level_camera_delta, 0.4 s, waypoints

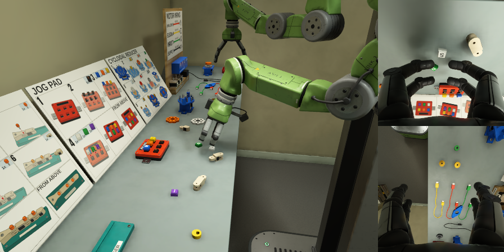R 204 239 1385, 0 100 0, -100 0 8, 126, tips 18 -74 147, 18 74 147, -18 74 147, -18 -74 147. L 57 408 832, -35 93 7, -19 0 -98, 23, tips 19 20 131, 18 -19 130, -18 -20 130, -18 20 130. Base. Camera 445, 0 40 92, 100 1 0

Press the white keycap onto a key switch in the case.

R500500500500500500500i500500500m500500500 L501529503500514502499t500500500i500500500m500500500r500500500
